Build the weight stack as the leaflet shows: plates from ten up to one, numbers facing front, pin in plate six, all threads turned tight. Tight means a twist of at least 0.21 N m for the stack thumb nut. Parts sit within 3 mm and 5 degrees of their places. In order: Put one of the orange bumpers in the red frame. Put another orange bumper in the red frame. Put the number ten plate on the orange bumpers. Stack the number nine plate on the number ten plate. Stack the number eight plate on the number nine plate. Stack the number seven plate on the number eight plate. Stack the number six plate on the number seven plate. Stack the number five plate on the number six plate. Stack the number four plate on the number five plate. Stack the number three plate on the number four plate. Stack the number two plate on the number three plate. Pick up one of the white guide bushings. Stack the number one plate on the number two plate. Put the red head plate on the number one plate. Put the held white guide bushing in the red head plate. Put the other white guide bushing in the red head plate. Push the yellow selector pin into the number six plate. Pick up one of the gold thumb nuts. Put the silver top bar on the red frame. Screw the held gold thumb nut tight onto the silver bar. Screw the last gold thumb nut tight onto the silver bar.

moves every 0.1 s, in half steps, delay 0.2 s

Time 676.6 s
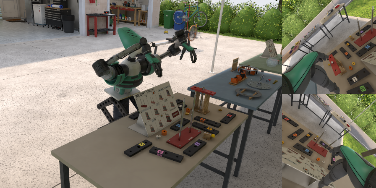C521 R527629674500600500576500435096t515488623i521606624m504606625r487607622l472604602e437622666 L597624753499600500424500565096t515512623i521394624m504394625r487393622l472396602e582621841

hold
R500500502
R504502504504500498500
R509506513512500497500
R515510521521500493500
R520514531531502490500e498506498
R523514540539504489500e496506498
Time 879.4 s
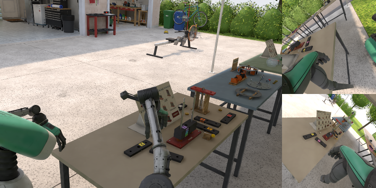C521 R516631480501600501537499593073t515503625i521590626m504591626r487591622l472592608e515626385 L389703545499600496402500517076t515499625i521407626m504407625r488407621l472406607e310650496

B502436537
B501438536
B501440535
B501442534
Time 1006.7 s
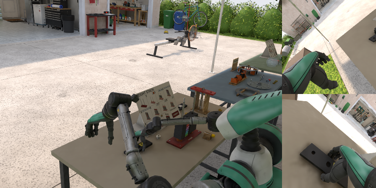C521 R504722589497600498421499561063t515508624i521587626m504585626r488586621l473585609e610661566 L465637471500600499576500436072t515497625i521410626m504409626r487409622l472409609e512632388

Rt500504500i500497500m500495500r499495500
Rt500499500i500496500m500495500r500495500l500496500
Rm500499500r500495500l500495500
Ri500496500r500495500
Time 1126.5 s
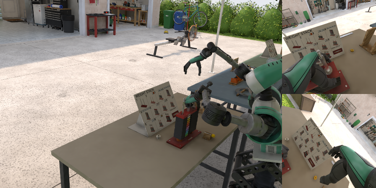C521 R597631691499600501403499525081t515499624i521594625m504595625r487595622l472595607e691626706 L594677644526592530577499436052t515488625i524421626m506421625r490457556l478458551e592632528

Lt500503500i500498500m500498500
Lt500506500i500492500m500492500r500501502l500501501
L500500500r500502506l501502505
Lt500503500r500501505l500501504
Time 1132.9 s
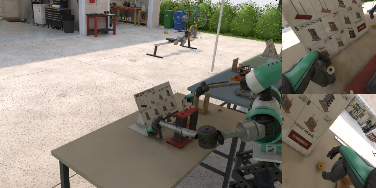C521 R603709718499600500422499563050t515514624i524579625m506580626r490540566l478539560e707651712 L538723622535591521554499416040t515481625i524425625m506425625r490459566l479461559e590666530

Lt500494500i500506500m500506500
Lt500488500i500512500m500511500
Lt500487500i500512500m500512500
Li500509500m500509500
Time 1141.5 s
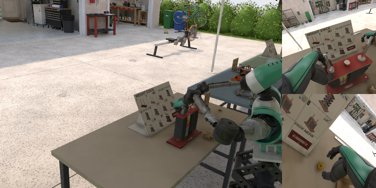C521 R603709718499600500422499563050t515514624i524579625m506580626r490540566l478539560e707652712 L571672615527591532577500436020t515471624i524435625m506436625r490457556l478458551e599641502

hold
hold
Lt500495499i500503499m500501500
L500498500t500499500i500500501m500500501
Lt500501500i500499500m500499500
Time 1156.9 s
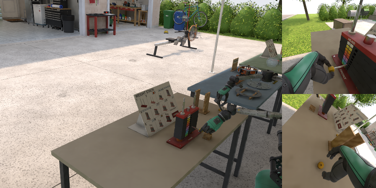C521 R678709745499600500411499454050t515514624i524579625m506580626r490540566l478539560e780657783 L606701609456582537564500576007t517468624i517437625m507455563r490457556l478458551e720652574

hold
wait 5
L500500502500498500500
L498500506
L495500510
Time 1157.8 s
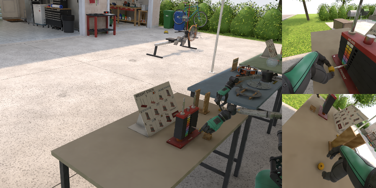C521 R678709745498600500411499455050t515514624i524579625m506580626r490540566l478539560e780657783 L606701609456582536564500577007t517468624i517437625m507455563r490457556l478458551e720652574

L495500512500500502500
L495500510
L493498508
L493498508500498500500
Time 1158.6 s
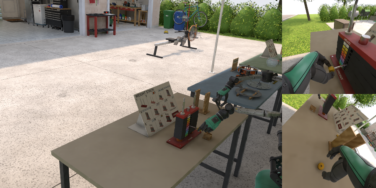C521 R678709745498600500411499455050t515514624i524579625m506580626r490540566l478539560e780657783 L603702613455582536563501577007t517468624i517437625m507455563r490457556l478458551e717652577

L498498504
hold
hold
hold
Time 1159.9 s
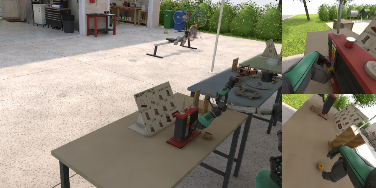C521 R678709745498600500411499455050t515514624i524579625m506580626r490540566l478539560e780657783 L594702621455582536563501577007t517467624i517437625m507455563r490457556l478458551e709653590

L498498504
hold
hold
L500500500
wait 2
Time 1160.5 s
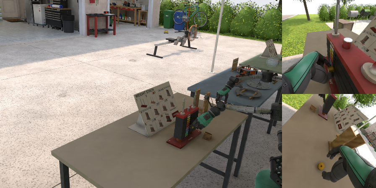C521 R678709745498600500411499455050t515514624i524579625m506580626r490540566l478539560e780657783 L593702621455582536563501578007t516467624i516437625m507455563r490457556l478458551e709653591

hold
Lt502487496i501513496
Lt500498499i500502499
Lt500501500i500499500
Lt500501500i501499500
Lt501502500i501499500
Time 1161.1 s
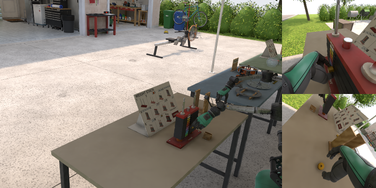C521 R678709745498600500411499455050t515514624i524579625m506580626r490540566l478539560e780657783 L593702621455582536563501577008t516468624i516436625m507455563r490457556l478458551e709653591

Lt500502500i500498500
Lt500510500i500492500m500501503r500502502l500501502
Li499491500m500502507r500501504l500501503
Lt499508500i499495500m500502507r500502507l501502506
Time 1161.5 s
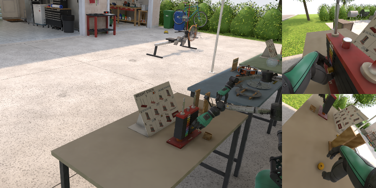C521 R678709745498600500411499455050t515514624i524579625m506580626r490540566l478539560e780657783 L593702621455582536563501577014t516472624i516432625m507455563r490457556l478459551e709653591

Lt499503500m500501507l500500504
L504496496m500500505r500500504l500500502
L515492491r500500502l500500502
L523488484m500499502r500500502
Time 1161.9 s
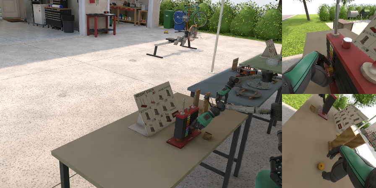C521 R678709745498600500411499455050t515514624i524579625m506580626r490540566l478539560e780657783 L593702621455582536563501577023t515480624i515427625m507457571r490459563l478460556e709653591

L529486480r500500502
L525488480r500500502l500500502
L515492489r500501501
Lr500501501l501500501
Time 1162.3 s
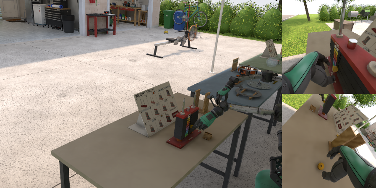C521 R678709745498600500411499455050t515514624i524579625m506580626r490540566l478539560e780657783 L598699617455582536563501578023t515480624i515427625m507456574r490459565l478460558e713652584

hold
L500500500l501501501
R500504500t500504500i500497500m500496500
R500514500t500507499m500497499r500500499l501500499
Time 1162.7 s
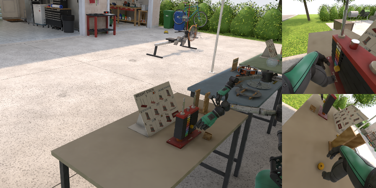C521 R678709745499600500411499455050t515514624i524579625m506580626r490540566l478539560e780657783 L598699617455582536563501577023t515480624i515427625m507456574r490460566l479460559e713652583

R500532500t500501500i500499500m500499500r501500500l501500500
R498550498t500504500i500498500m500497500r500500499
R498558498502500500500t501511499i500494500m500493499r500500498l500500498
R500550498t500501500i500499500m500499500r499500500l500499500
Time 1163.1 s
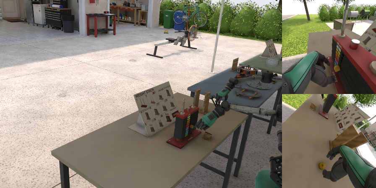C521 R678713745499600500411499455044t515518624i524577625m506577625r490540566l479539560e780658782 L598699617455582536563501577023t515480624i515427625m507456574r490460566l479461560e713652583

R500534500t500497500r500500501
R500516500500500500500l500500501
R500504500
hold
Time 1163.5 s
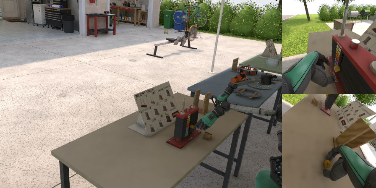C521 R677722745499600501411499455040t515520624i524575625m506575625r490540566l479539559e779662781 L598699617455582536563501577023t515480624i515427625m507456574r490460566l479461560e713652583

hold
Rt500505500i500496500m500496500
Rt500510500i500490500m500490500
Rt500512500i500489500m500488500
Rt500511500i500488500m500488500
Rt500499500i500499500m500499500
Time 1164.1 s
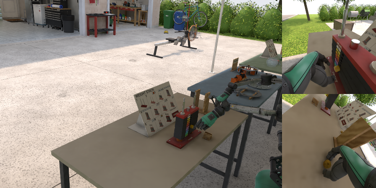C521 R677723745499600500411499455030t515524624i524570625m506570625r490540566l479539560e779663781 L598699617455582536563501577023t515480624i515427625m507456574r490460566l479461560e713652583

Rt500504498i499499499m500499498r500500499l500500499
Rt501510496i499498498m500498497r500500497l501500497
Rt501512497i499496499m500496498
Rt501511498i499494499m500495499r500500497
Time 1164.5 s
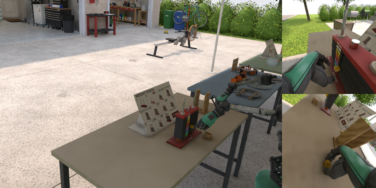C521 R677722745499600500411499455025t515526624i524566626m506566625r490540566l479539559e779663781 L598699617455582536563501577023t515480624i515427625m507456574r490460566l479461560e713652583

Rr500500497l501500498
Ri499493498m500494498l501500498
Rr500500497l500500498
Rt501511497r500500497l500500498
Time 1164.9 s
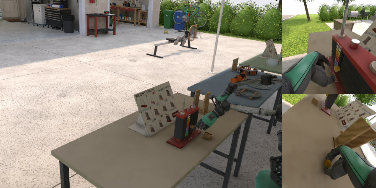C521 R677723745499600500411499455023t515528624i523566625m506566625r490540562l479539556e779663781 L598699617455582536563501577023t515480624i515427625m507456574r490460566l479461560e713652583

R502492500 L500492500
R502480502500502500500r500501497l500501498 L500476500
R506458506500504500500 L500450500
R515434513500508500500e517464517 L502418498
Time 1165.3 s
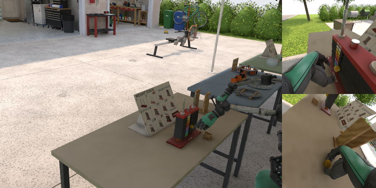C521 R678722745499600500411499455023t515528624i523566625m506565625r490540559l479539554e779663781 L598699617455582536563501577023t515480624i515427625m507456574r490460566l479461560e713652583

R523414520500514500500r499501499l500501499e528452524 L502390498
R530400526500520500500e534450524 L502372500
R534394530500522500500e542454525 L500364502
R538392535500524500500r500501499l500501499e544454523 L500360500
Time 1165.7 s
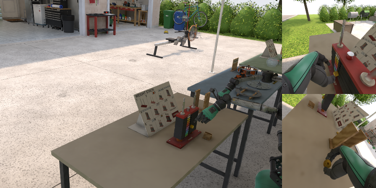C521 R680711747499600501408499460023t515528624i523566625m506565625r490541557l479540552e782656784 L598684617455582536563501578023t515480624i515427625m507456574r490460566l479461560e713649583

R540396535498524498500e541458519 L502366500
R539390537498526498500e541458515 L500372500
R541388537500526498500e535460511 L500390500
R541386539500526500500e535460509 L502420500
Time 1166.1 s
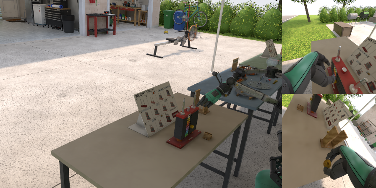C521 R687689754499600501403499476023t515528624i523566625m506565625r490542556l478542551e791647789 L598657617455582536563501577023t515480624i515427625m507456574r490460566l479461560e712640587

R541388539500528500500e530458504 L502452500
R541386539500528498500 L500478500
R541386537500528498500
R543388537500526498500
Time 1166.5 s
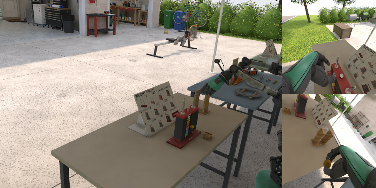C521 R697664763499600500400499497023t515528624i523566625m506565625r490542556l478542551e800637791 L598639617455582536563500577023t515480624i515427625m507456574r490460566l479461560e711632594

R539390537500526500500
R536400535500524500500e513460491 L500498500
R530418528500520500500
R523440520502514498500
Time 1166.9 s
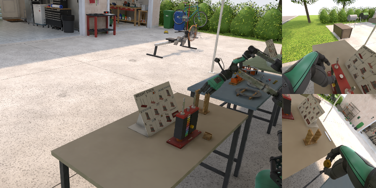C521 R705644769499600500401499513023t515528624i523566625m506565625r490542556l478542551e803632790 L598639617455582536563501578023t515480624i515427625m507456574r490460566l479461560e711632593

R513462513502508498500
R506482506
hold
R500498500500500500500
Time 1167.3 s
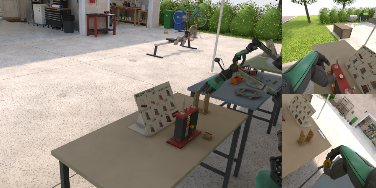C521 R709631774499600501403499524023t515528624i523566625m506565625r490542556l478542551e804627789 L598638617455582536563501578023t515480624i515427625m507456574r490460566l479461560e711632594

hold
Li500499500
Lt500506501i501492501m499500508
Lt500517502i503484502m498493528
Rt500511497i500494499m499496499r500501500 Lt500527500i505474500m498466546
Lt500526498i506476498m500443542
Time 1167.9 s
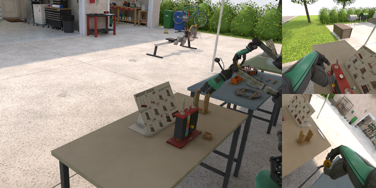C521 R710631774500600501403499525023t515528624i523566625m506565625r490542556l478542551e803626789 L598638617455582536563501578025t515481625i516425626m506456575r490460566l479461560e711632594

Li506485497m500452524
Lt500508498i504493498m502469505
Lm501486499
hold
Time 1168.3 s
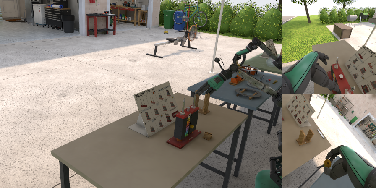C521 R709631774500600501403499525022t515528624i524566625m506566625r490543556l478542551e803626789 L598639617455582536563501578095t515510624i523396625m505404626r490460566l479461560e711633594

hold
B500501499
B500504495
B500508487
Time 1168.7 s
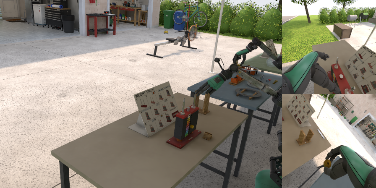C521 R709631774500600501403499525022t515528624i524566625m506566625r490543556l478542551e803626789 L598639617455582536563501578096t515512623i524394624m506394625r490460566l479461560e711632594

B500514477
B500519469
B501525461
B501529453
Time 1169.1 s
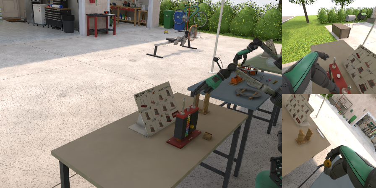C521 R712631775500600501404499528022t515528624i524566625m506566625r490543556l478542551e806626786 L596638622456582537566501575096t515512623i524394624m506394625r490460566l479461560e707633594

B502534446
R500500498 B502537439
B503541433
B503544428
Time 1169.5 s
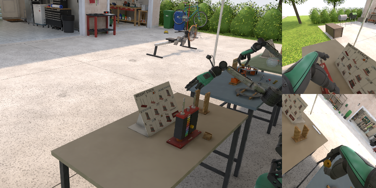C521 R723631777500600501409499542022t515528624i524566625m506566625r490543556l478542551e820626772 L585638643462582543576501565096t515512623i524394624m506394625r490460566l479461560e689632600

B503548423
B503550419
B504552415
Rt502511497i498493498m501495498 B504554414
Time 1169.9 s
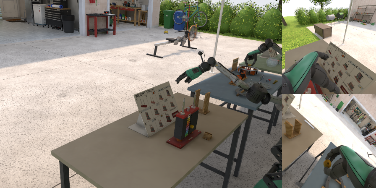C521 R737631777500600501418499557022t515528624i524566625m506566625r490543556l478542551e830626758 L577638670471582549586501550096t515512623i524394624m506394625r490460566l479461560e674632608

B504555412
B504555411
B505555411
B504554412
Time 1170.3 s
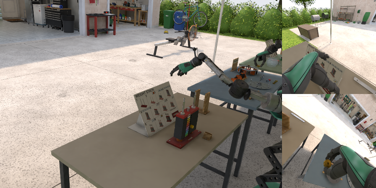C521 R755631774500600501434499575022t515528624i524566625m506566625r490543556l478542551e840626733 L574638708483582555596501528096t515512623i524394624m506394625r490460566l479461560e653632625

B504553413
B504552416
B504550420
B503547424
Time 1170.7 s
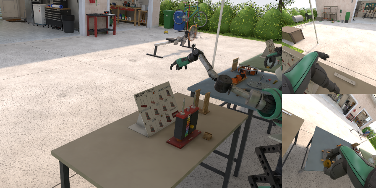C521 R774631765500600501458499591022t516528624i524566625m507566625r490543556l478542551e845626698 L582638752499582557600501500096t515512623i524394624m506394625r490460566l479461560e633632653

B503544429
B502540434
B502536441
B501532448
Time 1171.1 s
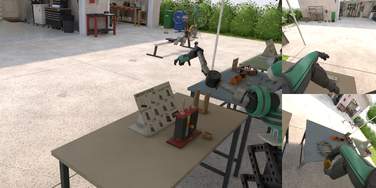C521 R786631755501600501478499598022t516528624i524566625m507566625r490543556l478542551e841626676 L595639783512582556598501479096t515512623i524394624m506394625r490460566l479461560e625632675

B501528455
B501523462
B501518471
B500513480
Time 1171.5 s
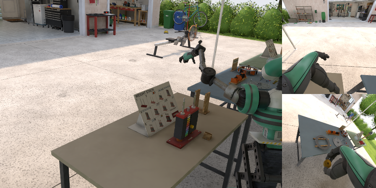C521 R792631748501600501491499600022t516528624i524566625m507566625r490543556l478542551e838626664 L607639800519582554594501467096t515512623i524394624m506394625r490460566l479461560e623632686

B500508488
hold
hold
hold
